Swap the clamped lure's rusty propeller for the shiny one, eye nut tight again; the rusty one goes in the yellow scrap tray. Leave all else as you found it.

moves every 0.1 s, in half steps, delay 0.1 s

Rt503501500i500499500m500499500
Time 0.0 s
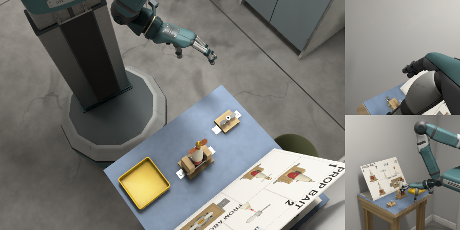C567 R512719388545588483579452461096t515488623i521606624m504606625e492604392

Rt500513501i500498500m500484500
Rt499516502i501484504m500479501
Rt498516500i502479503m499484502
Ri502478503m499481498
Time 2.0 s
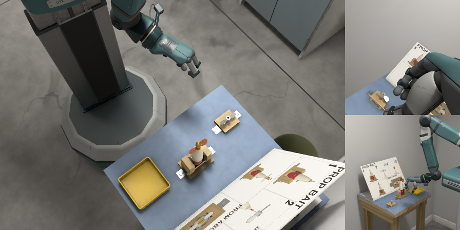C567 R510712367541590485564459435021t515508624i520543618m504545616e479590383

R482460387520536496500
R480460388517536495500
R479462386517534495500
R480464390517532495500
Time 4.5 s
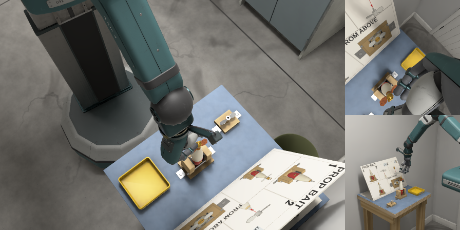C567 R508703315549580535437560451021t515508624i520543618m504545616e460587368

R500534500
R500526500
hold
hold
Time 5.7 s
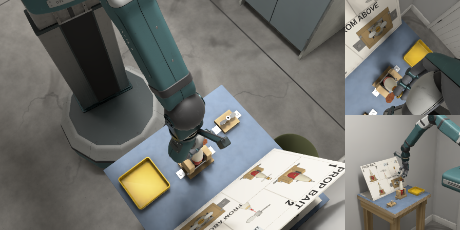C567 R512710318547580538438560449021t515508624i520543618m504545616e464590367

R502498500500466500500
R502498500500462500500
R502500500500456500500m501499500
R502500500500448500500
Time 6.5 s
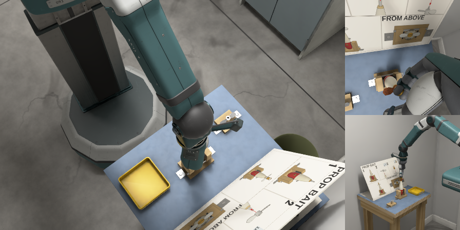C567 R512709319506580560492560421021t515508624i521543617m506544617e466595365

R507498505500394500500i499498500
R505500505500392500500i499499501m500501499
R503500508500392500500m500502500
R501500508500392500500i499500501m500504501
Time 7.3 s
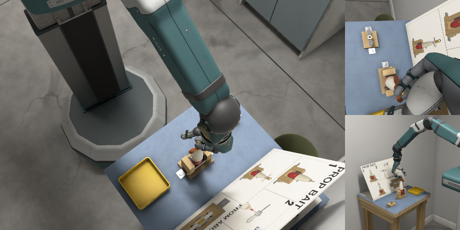C567 R512709319440580503580560496022t515508624i520543618m505546616e472597368

R493500507500392500500i501501499m499497501
R493500507500392500500i501499500m499496500
R493500505500394500500i500498502m500496499
R492500501500396500500i499494500m500498497
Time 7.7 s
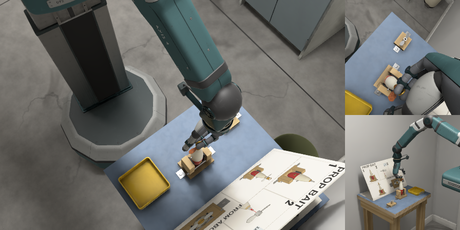C567 R511709319457580458558560555021t515508624i521544617m504543618e472593372

R492500501500398502500i498494499m500500496
R492498499500398502500i499496499m500504497
R491498498500398500500i499500500m500505499
R493498497500402500500i500504501m500506501
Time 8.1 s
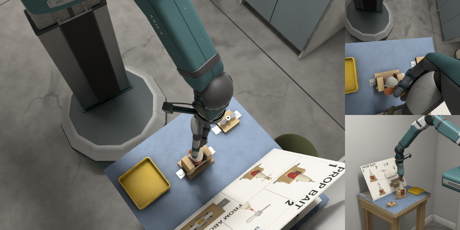C567 R511709318498580440503560580019t515508624i520539617m505545614e470589373

R494500499500416500500i500508501m501504503
R494500499500434500500i499509501m501501504
R491500506500462500500i500507501m500495502
R487502517500486500500i501500500m500491500
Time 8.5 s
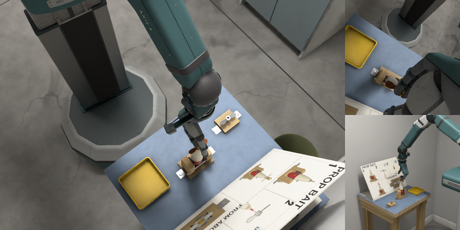C567 R511709319531580448460561568024t515508624i520546618m505547617e468587374

R486500521i501496500m500491499
R487498519i500492499m500495498
R492500512i500496500m500501498
Ri500499500m500505500
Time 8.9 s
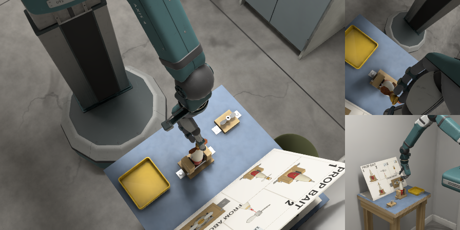C567 R509709323532579449458561567017t515508624i520542618m505538615e467584375

R500500500i500502500m500506501
hold
R500498502500504500500i500501500
R507500503500524500500
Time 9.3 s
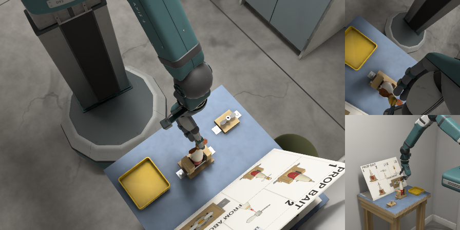C567 R508709323532580449458561568021t515508624i520543618m505544616e467584375

R513500506500550500500
R520500509500576500500
R523500506500592500500
R525500502500600500500
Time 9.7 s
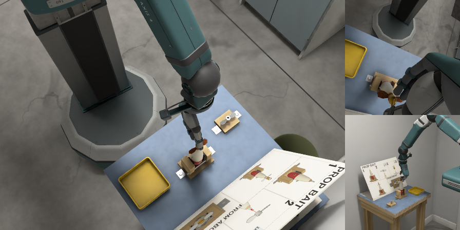C567 R511709324508580440490561579021t515508624i520543618m505544616e470587376

R526500497502604500500
R525500491500606500500
R524500485500608500500
R521500480500610500500
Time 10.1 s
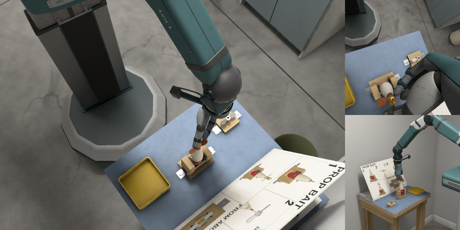C567 R515709323463580452549560563021t515508624i520543618m505544616e474594373

R516500475500612500500
R511500474500614500500
R505500473498614498500
R499502470498616498500
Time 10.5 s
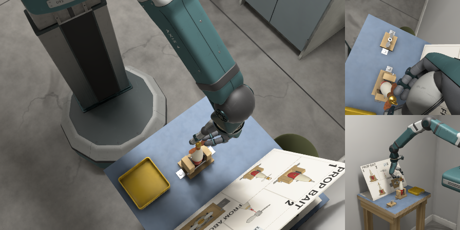C567 R517709320440580497579561505021t515508624i520543618m505544616e474601368

R493500471500618500500
R485500474500618500500
R482500477498616498500
R476500482498616500500
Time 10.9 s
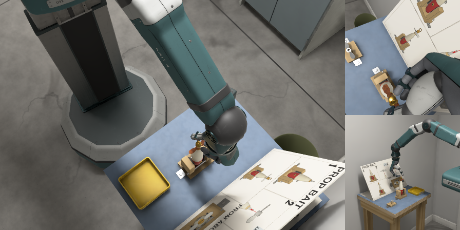C567 R516710316459580544554560442021t515508624i520543618m505544616e470602364

R473498487500616500500
R472500493500616500500
R471500499500614500500
R473500507500612500500
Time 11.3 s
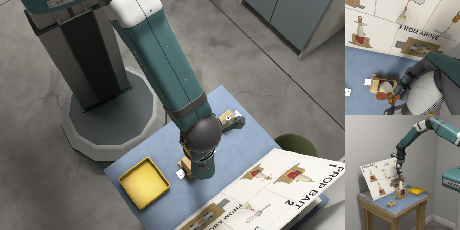C567 R512710314507580560490560421021t515508624i520543618m505544616e465596363

R474498511500610500500
R476498515500608500500
R481500520500606500500
R488500523500602500500
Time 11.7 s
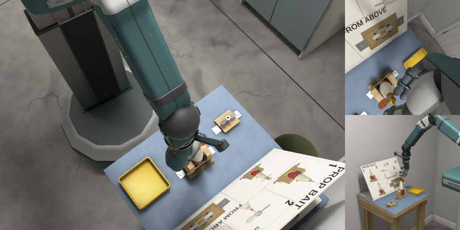C567 R508709315549580535435560453021t515508624i520543618m505544616e461588367

R490500524500600500500
R494500525500600500500
R501500526502600500500
R507500525502598500500
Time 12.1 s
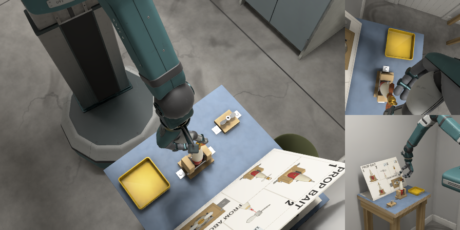C567 R507709319560580492421561510021t515508624i520543618m505544616e462584372

R511500525502590500500
R509500515500556500500
hold
hold
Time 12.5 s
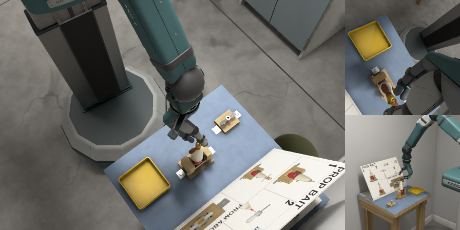C567 R508709322548579463437561548021t515508624i520543618m505544616e465583374

hold
R504500497
R509500492
R512500490
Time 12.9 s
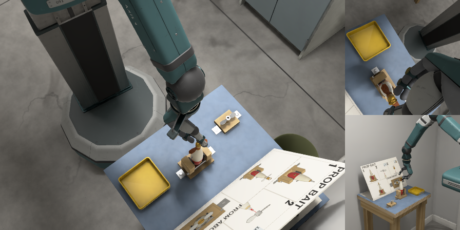C567 R508709322548580463437561548021t515508624i520543618m505544616e465584374

R514500489
R512500488
R510500486500496500500
R506500487500478500500
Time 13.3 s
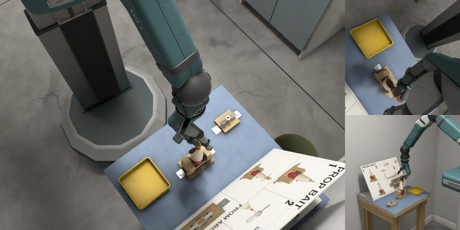C567 R511709319548580464436560548021t515508624i520543617m505544616e466586373

R504500487500454500500
R504502487500428500500i499498500
R506502487500410500500
R508502486500404500500i499497500m500499500
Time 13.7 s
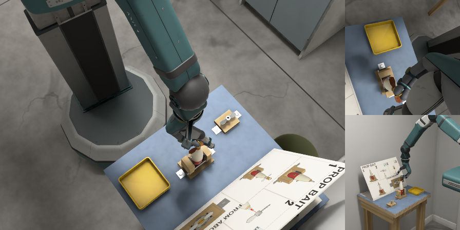C567 R511709319558580486422560520022t515508624i520544618m505545616e464586371

R510502490500402500500i500496499
R513502492498400498500i501495498
R513504496498398498500i501495497m500499500
R516504497500398500500i500495496m500499499
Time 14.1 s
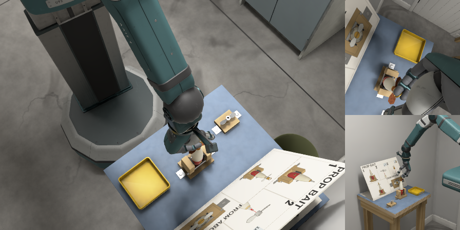C567 R511709318553580528430560463020t515508624i521542618m505544616e464589368

R510502498500398500500i499498496
R506500497500398498500i500501498
R506498499500396498500i501505501m499501500
R508500501500394500500i500508504m499502500
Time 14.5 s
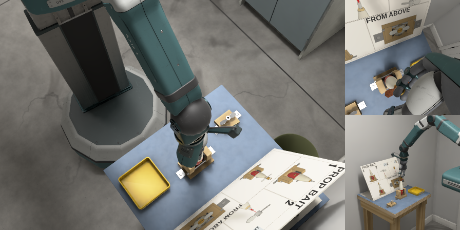C567 R513709319518580557476560424019t515508624i520541615m505544616e466594366

R507500503500392500500i500507506m499502501
R505500503500392500500i499502503m500502501
R505500505500392500500i498498501m501501501
R503502508500392500500i499496500m501500501
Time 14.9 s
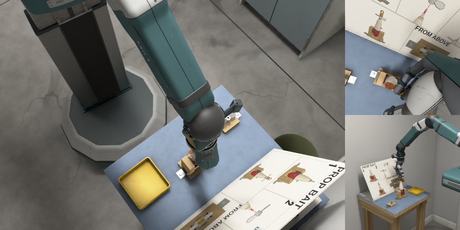C567 R512709319471580553538560430023t515508624i520546619m504546616e469597366

R501500508500392500500i500495499m501498500
R501500508500390500500i501495498m501497500
R499500508500390500500i500496496m500497498
R498500509500392500500i501500498m499497498
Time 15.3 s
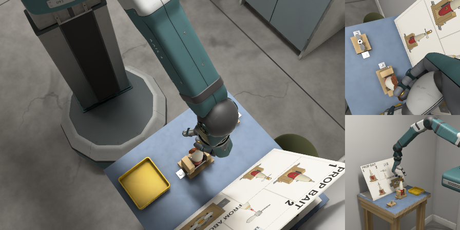C567 R512709319442580515577560480019t515508624i520540618m506544617e471598368

R496498509500392500500i501505500m499498497
R495498507500392500500i502507500m500500498
R492500503500392500500i501507502m500502500
R494500503500394500500i500505503m500504502
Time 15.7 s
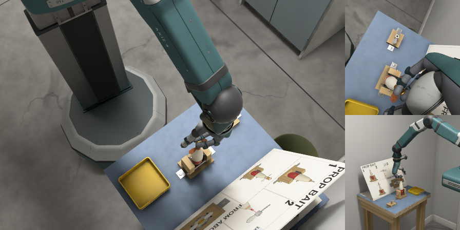C567 R511709319449580468568560542021t515508624i521545616m505543614e472594371

R493500505500396500500i498500502m500505503
R492500503500396502500i498494500m501505504
R492500499500398502500i499491498m501503503
R491500498500400500500i500491498m501500503
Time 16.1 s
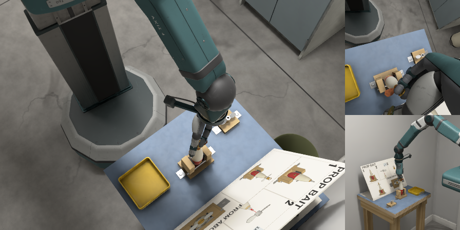C567 R511709319487580441518560578022t515508624i519544618m505546617e470590373

R491500498500402500500i500492497m500499502
R493500497500414502500i500497498m499497500
R495500497500434502500i501505500m499497498
R493500505500462500500i502509502m500498496
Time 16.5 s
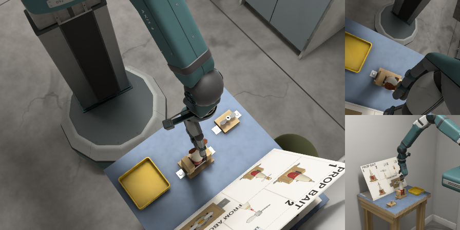C567 R511709318526580446465560572017t515508624i519536615m505544618e468587373

R489500516500486500500i501509502m500500496
R486500523i500510503m500502497
R486500521i499502501m500504499
R492500512i500498500m500502501
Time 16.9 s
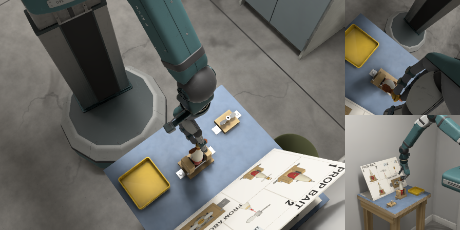C567 R509709322532580449457560567023t515508624i521548618m505544613e467584375

Ri500496499m500500502
R500500500m500499502
Ri500498500
R500500500500504500500i500499500
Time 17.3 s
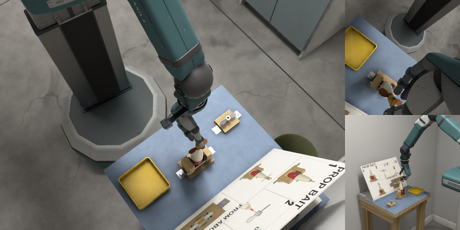C567 R509709323532580449457560568022t515508624i520544618m505545615e467584375

R505500503500524500500
R511500506500550500500
R520500507500576500500
R525500506500592500500
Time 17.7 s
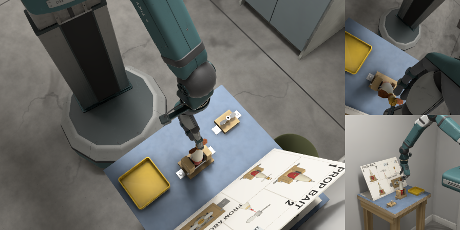C567 R510709323518580442477560576021t515508624i520543618m505545616e469586376

R527500501500600500500
R526500497500604500500
R525500491500606500500
R524500485500608500500
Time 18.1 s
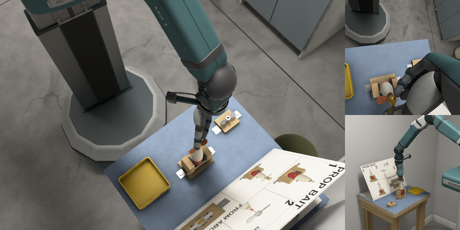C567 R514709324473580446535560572021t515508624i520543618m505545616e473592374

R521500480500610500500
R516500477500612500500
R509500474498614498500
R505500471498614498500
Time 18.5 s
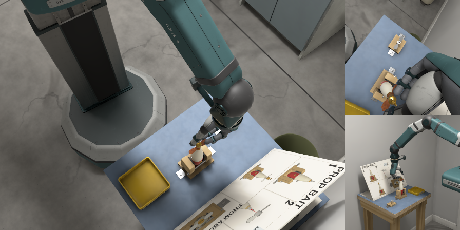C567 R517709321442580484577560522021t515508624i520543618m505545616e475599370

R499500470500616500500
R493500471500618500500
R487500474500618500500
R482500477498618498500
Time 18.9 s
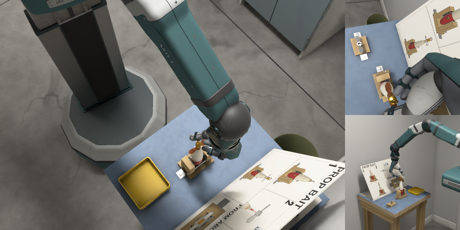C567 R516709316450579534566561455021t515508624i520543618m505545616e471603364

R476500482498618498500
R473498487500616500500
R472500493500614500500
R471500499500614500500
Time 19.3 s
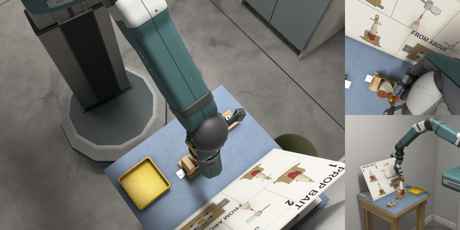C567 R513709314494580560507560421021t515508624i520543618m505545616e466598363

R473500507500612500500
R474500511500610500500
R476500515500606500500
R481498520500606500500
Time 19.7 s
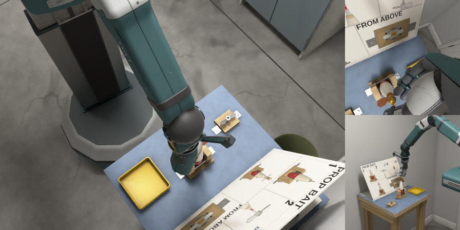C567 R509709315541580544446560441021t515508624i520543618m505545616e462590366

R488498523500604500500
R490500524500602500500
R494502525500600500500
R501500526502598500500
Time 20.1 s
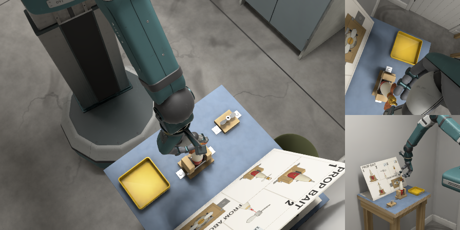C567 R507709317560580508421560488021t515508624i520543618m505545616e461586369

R507500527502596502500
R513500524502588500500
R509500515500556500500
hold
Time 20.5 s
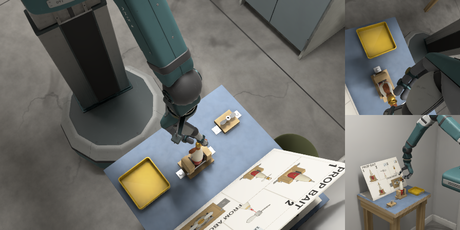C567 R508709322549580465435561546021t515508624i520543618m505545616e465583374

hold
R500500498500500500500
R500500500
hold
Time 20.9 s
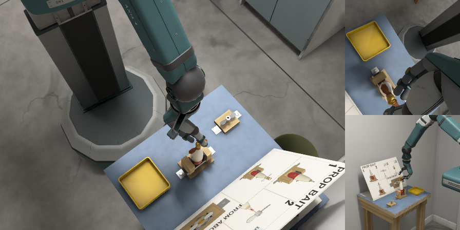C567 R508709322548580463437560549021t515508624i520543618m505545616e465584374

R504500497
R509500492
R512500490
R514500489
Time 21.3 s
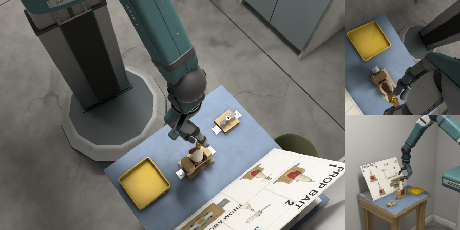C567 R509709321548580463437560548021t515508624i520543618m505545616e465585374

R512500488
R508500486500496500500
R506500487500476500500i500500501m500500501
R506500487500454500500m501499501
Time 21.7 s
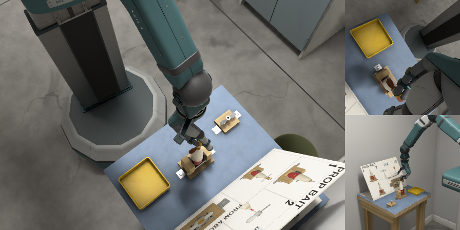C567 R511709319549580465435560546022t515508624i520544618m505545616e466586373

R505502485500430500500i499499501m501499501
R505504485500412500500i499498500m500498500
R508504486500402498500m500498499
R512502488498400498500i500498499m499498498
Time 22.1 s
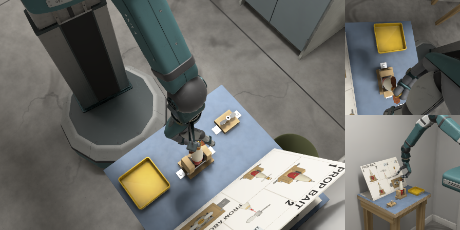C567 R511709319560580496420560506021t515508624i520543618m505544617e464587370

R513502492498400498500i501498498m500500497
R515504493500400500500m500501497
R515504495500398500500i500496497m500502499
R516502497500396500500i500496497m499503501
